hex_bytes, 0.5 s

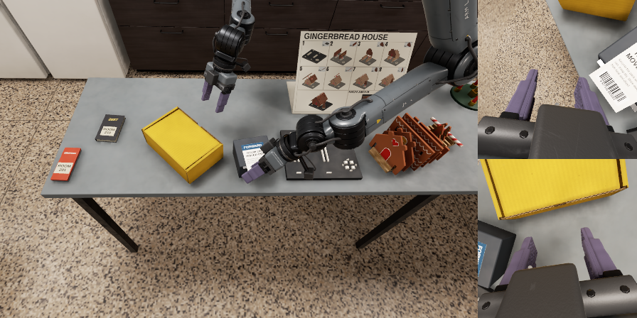R -66 663 661, -28 93 -25, -68 0 74, 62. L 60 667 396, -61 79 -5, 48 42 77, 52. Base. Camera 1678, 3 83 55, 100 -3 0

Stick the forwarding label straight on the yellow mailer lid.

8008008008008008005617E385581B794A7EBB3723800800800
